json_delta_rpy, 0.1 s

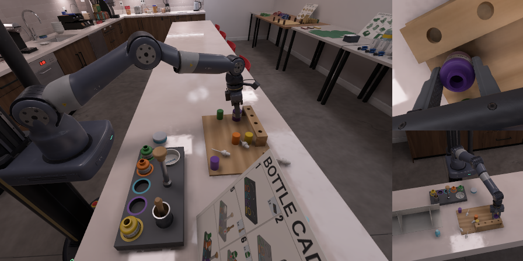R 739 186 47, 17 -3 -99, -14 -99 0, 41. Base. Camera 527 -490 508, 2 77 -63, 100 -6 -4

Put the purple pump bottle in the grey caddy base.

{"arm": {"grip": 0.28}}
